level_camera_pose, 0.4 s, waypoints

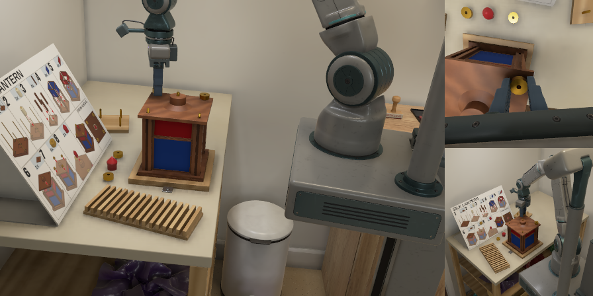R -130 427 1178, 0 100 -1, -17 0 98, 23. Base. Camera 619, 4 44 90, 100 -8 0
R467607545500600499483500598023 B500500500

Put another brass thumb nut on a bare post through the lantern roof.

R468607545500600499572501569000
